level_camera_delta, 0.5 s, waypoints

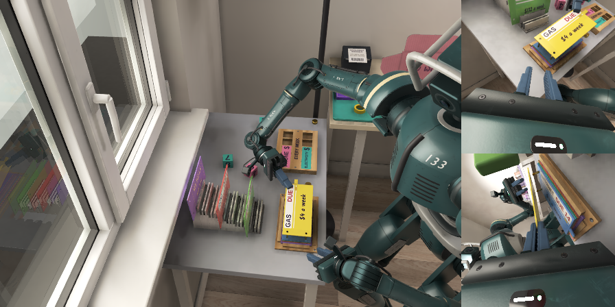R 133 1084 1015, 47 18 -86, 3 98 22, 2. L 186 1091 755, -43 57 70, 85 0 52, 25. Base. Camera 1161, -3 68 74, 100 5 0

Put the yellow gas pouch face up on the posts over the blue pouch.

R500517501501500500498 B500500500
